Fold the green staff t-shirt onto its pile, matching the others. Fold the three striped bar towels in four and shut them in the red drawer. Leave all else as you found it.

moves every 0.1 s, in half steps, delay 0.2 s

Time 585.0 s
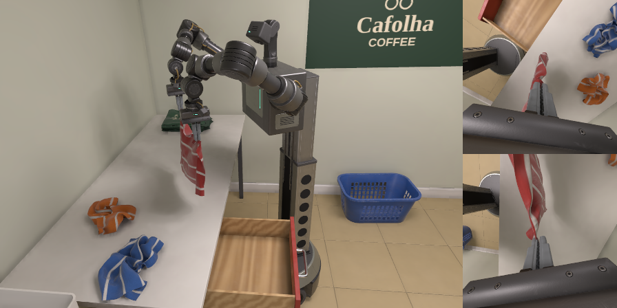C527 R438634650500600500403501474002e458546712 L464634553500600500403501474003e507548512

B428504441
B429504441
B433504444
B437503447
B443503452
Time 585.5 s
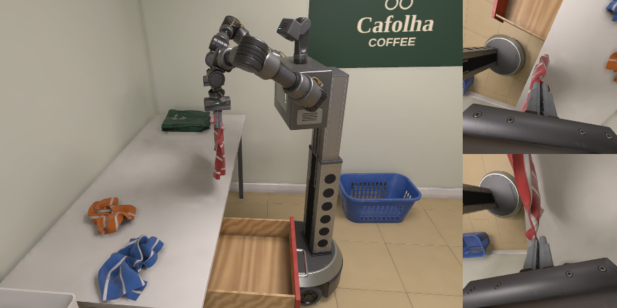C527 R482633683500600500400500495002e514546739 L487633583500600500400500495003e519548533

B448502458
B457502464
B466501472
L494502495 B475501479
R493502497 B485501489
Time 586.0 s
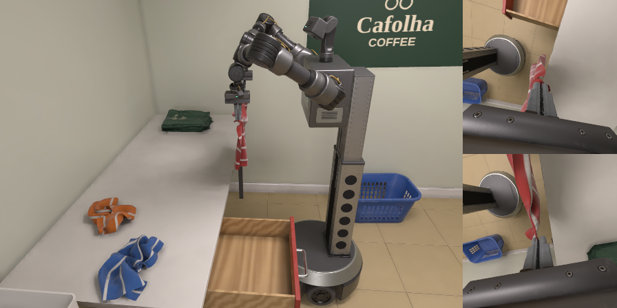C527 R520633701500600500401500512002e555546749 L508633602500600500401500512003e529548545

R492502496
hold
hold
hold
hold
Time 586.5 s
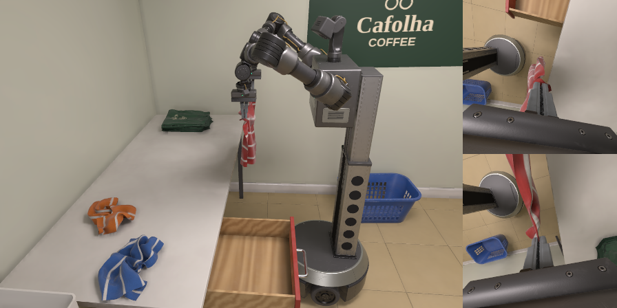C527 R524634702500600500401500514002e560546750 L510633603500600500401500514003e532548546

hold
hold
hold
hold
B500500500
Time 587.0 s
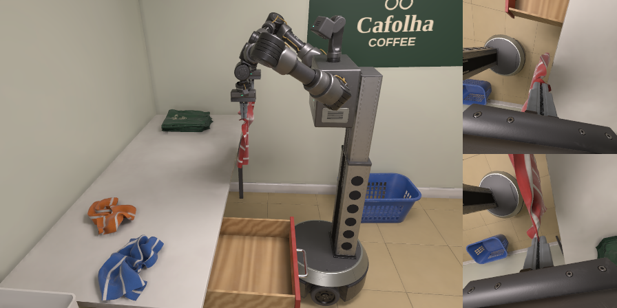C527 R525633702500600500401500514002e561546750 L511633603500600500401500514003e531548546

hold
hold
hold
hold
hold
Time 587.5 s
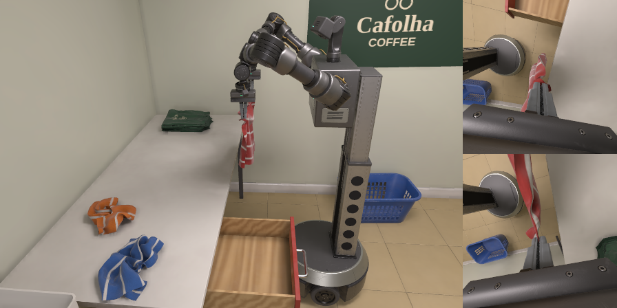C527 R524633702500600500401500514002e561546750 L510633603500600500401500514003e531548546

hold
hold
hold
hold
hold
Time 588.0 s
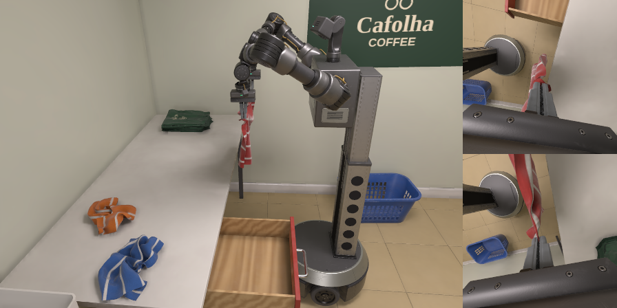C527 R524633702500600500401500514002e561546750 L510633603500600500401500514003e531548546

hold
hold
hold
hold
hold
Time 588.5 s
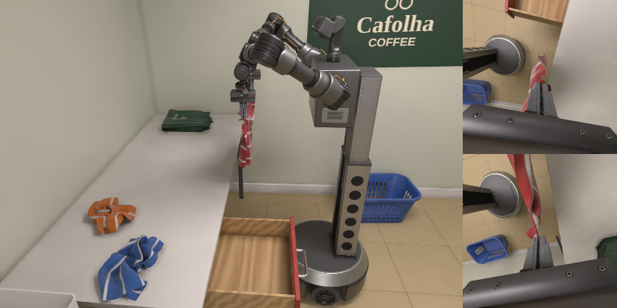C527 R524633702500600500401500514002e561546750 L510633603500600500401500514003e531548546

hold
hold
hold
hold
hold
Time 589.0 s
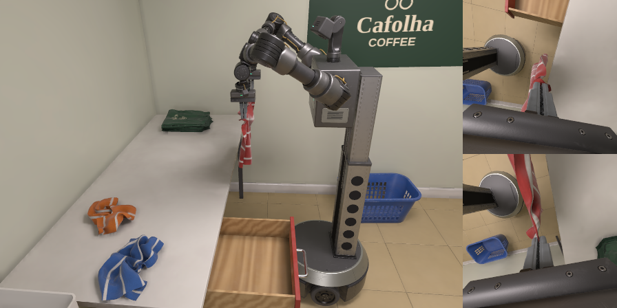C527 R524633702500600500401500514002e561546750 L510633603500600500401500514003e531548546

hold
hold
hold
hold
hold
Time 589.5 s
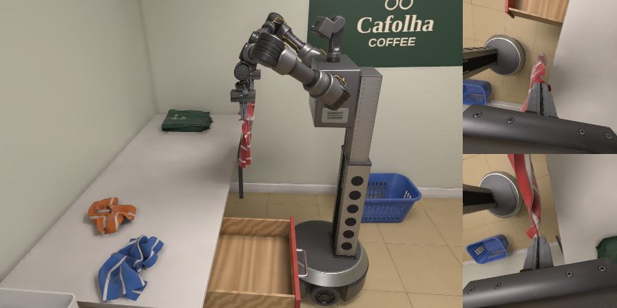C527 R524633702500600500401500514002e561546750 L510633603500600500401500514003e531548546

hold
hold
hold
hold
hold
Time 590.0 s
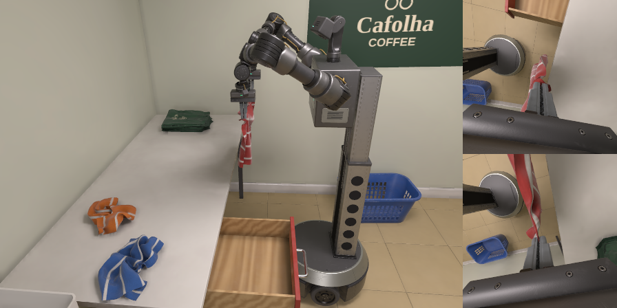C527 R524633702500600500401500514002e561546750 L510633603500600500401500514003e531548546

hold
hold
hold
hold
hold
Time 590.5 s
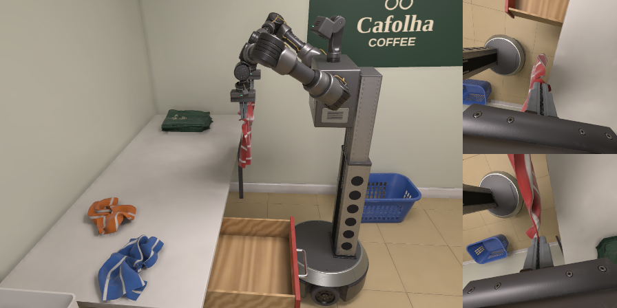C527 R524633702500600500401500514002e561546750 L510633603500600500401500514003e531548546

hold
hold
hold
hold
hold
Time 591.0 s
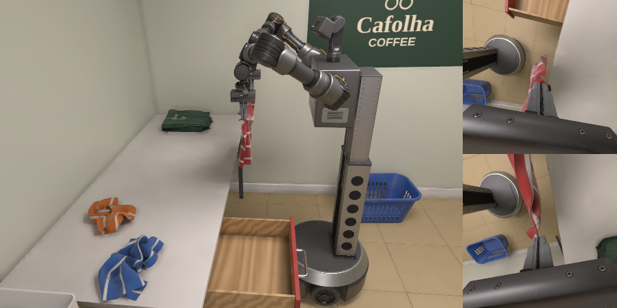C527 R524633702500600500401500514002e561546750 L510633603500600500401500514003e531548546

hold
hold
hold
hold
hold
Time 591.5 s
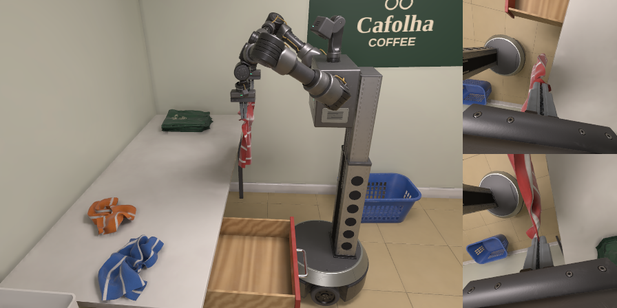C527 R524633702500600500401500514002e561546750 L510633603500600500401500514003e531548546

hold
hold
hold
hold
hold
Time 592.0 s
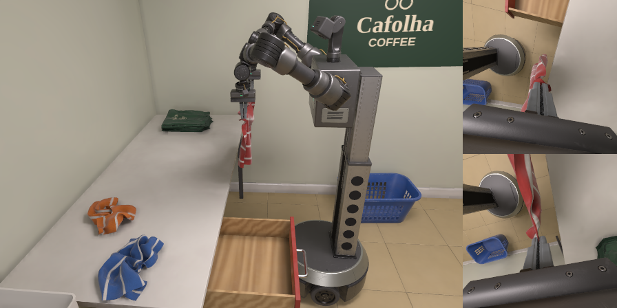C527 R524633702500600500401500514002e561546750 L510633603500600500401500514003e531548546

hold
hold
R503510500 L503512498
R507522503 L507524495
R511538502 L511540495
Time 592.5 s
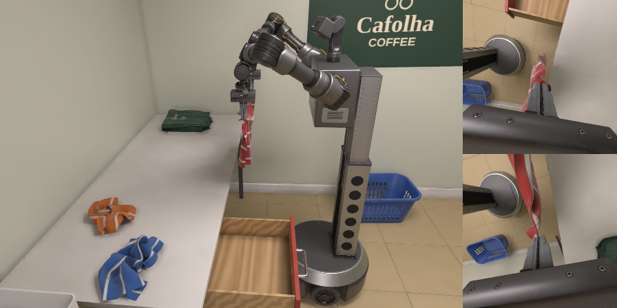C527 R524633702500600500401500514002e560547750 L510633603500600500401500514003e531549546

R512546504 L511550495
R515554504 L514562492
R516558506 L515566490
R518560504 L516568491
R515560504 L516566491e482536498
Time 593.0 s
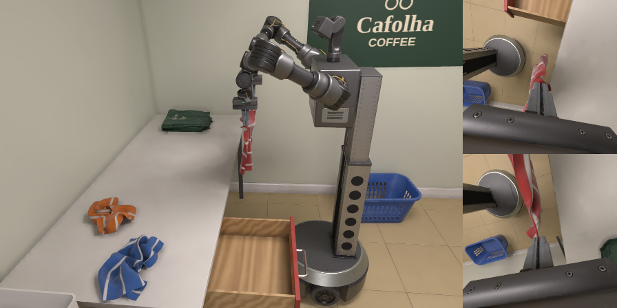C527 R527644703500600500401500514002e557554753 L513645602500600500401500514003e527557545

R515560504 L516566491
R518560504e483534504 L515566490
R518558504e483534504 L515566490
R516558506e483536504 L515566490
R515560504 L517568490
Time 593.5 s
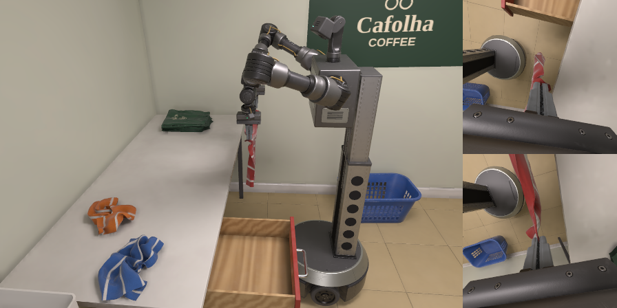C527 R531660704500600500401500514002e552563754 L517662599500600500401500514003e522567544

R515560504 L516566491
R515554504 L514560492500498500500
R515546504 L513552494
R512536504 L510540493
R508526501500498500500 L507528495
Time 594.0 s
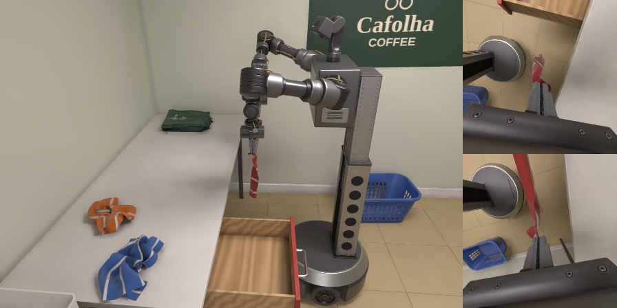C527 R535674705500600500401500514002e548573755 L520678597500600500401500513003e518579544

R504512502 L503514498
hold
hold
hold
hold
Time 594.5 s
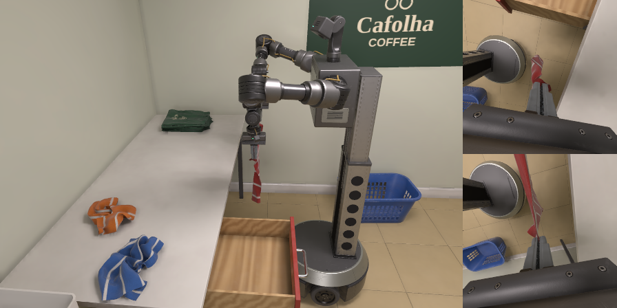C527 R536678705500600500401500513002e548576756 L521684596500600500401500513003e517582544

hold
R500498500
hold
hold
hold
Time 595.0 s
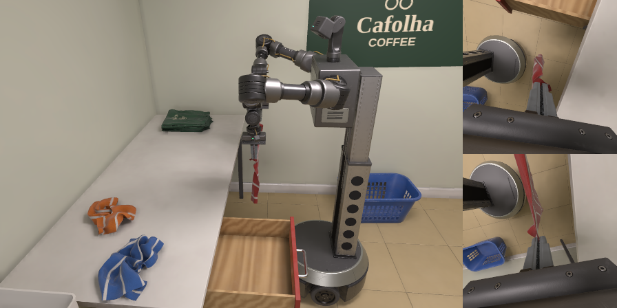C527 R536678705500600500401500513002e548576756 L521683596500600500401500513003e517582544

hold
hold
hold
hold
hold
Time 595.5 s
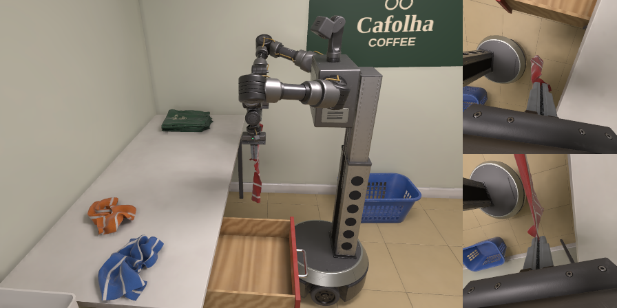C527 R536678705500600500401500513002e548576756 L521683596500600500401500513003e517582544

hold
hold
hold
hold
hold
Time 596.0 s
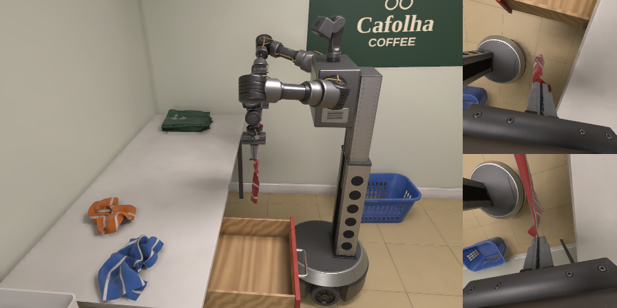C527 R536678705500600500401500513002e548576756 L521683596500600500401500513003e517582544

hold
hold
hold
hold
R497500500
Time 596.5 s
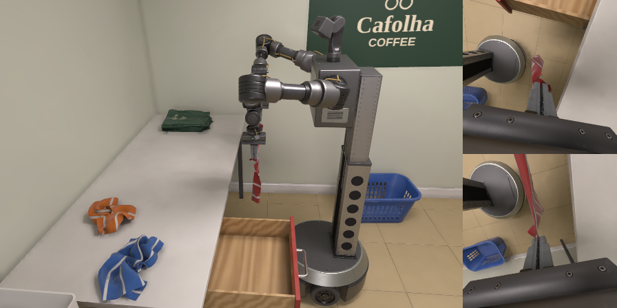C527 R536678705500600500401500513002e548576756 L521683596500600500401500513003e517582544

R491506501501502502500 L493506500
R482512503500500503500 L484512502500500503500
R471522504501500504500 L475520503501502504500
R460526506501500504500 L469524505501502504500e495512506
R455532505502500506500 L463530507500500507500
R452532505500500507500 L459532507500500507500
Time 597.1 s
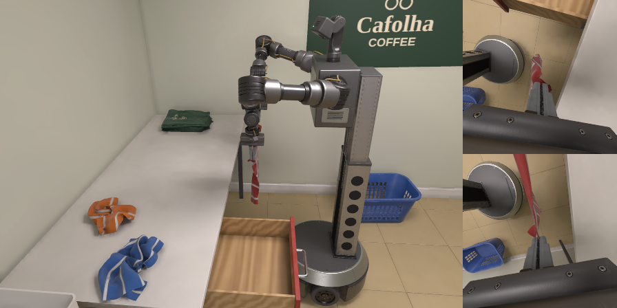C527 R532681706498600500401498513002e546579755 L518686597499600500401499514003e516585545

R452534505500500507500e489524491 L459532507500500507500
R449534507500502507500e488520487 L457532506502500506500
R450534506501500509500e489528491 L459532505500500507500
R450534506501500509500e490542497 L460532506500500507500
R450534506500500507500e493546500 L459532507501500509500
